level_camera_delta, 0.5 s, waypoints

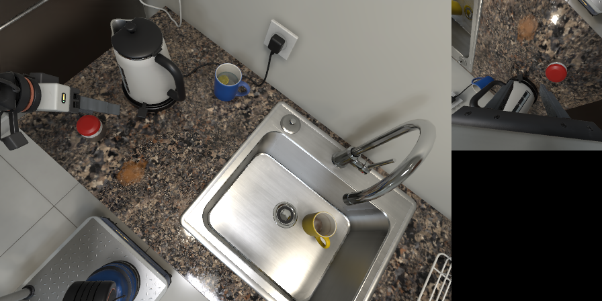R -247 576 282, 40 86 31, -92 36 17, 71. Camera 1619, 10 95 30, 99 -11 0

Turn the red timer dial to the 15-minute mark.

R439526489468525552500
